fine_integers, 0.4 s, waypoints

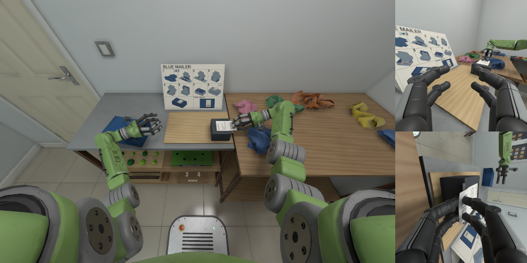R 613 -215 947, -1 87 -50, 0 50 87, 0, tips 18 -6 148, 18 10 147, -18 8 148, -18 -9 147. L 586 223 1008, 50 -87 0, -87 -50 4, 42, tips 19 29 146, 18 -29 147, -18 -29 147, -18 29 147. Base. Camera 109 1 1536, 61 1 -79, 1 -100 0
61261,-21507,94689,58,-27149,-15674,1,1794,-644,14786,1842,958,14730,-1842,849,14781,-1842,-855,14677,58582,22333,100806,15924,-8769,15506,4196,1860,2863,14646,1842,-2933,14695,-1842,-2930,14653,-1842,2868,14669,0,0,0

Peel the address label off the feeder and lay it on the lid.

61243,-20875,96271,48,-27142,-15665,34,1844,1156,13853,1842,-1336,13516,-1842,-1554,13475,-1842,1219,13581,58596,22331,100798,15917,-8758,15507,4226,1862,2884,14620,1842,-2928,14700,-1842,-2924,14658,-1842,2891,14674,2,-11,0
